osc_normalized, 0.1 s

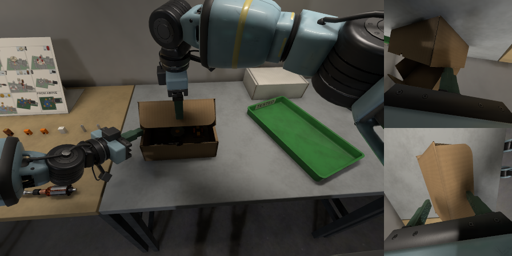R 573 -3 193, 11 0 -99, -99 -2 -11, 85. L 559 130 96, 73 -60 -33, 64 77 1, 0. Base. Head -5 46. Camera 176 -7 499, 69 -6 -72, -9 -100 0

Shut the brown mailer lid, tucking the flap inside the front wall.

[0.000, 0.000, 0.000, 0.000, 0.000, 0.000, -0.55, 0.000, 0.000, 0.000, 0.000, 0.000, 0.000, 1.00, 0.000, 0.000, 0.000, 0.000, 0.000]
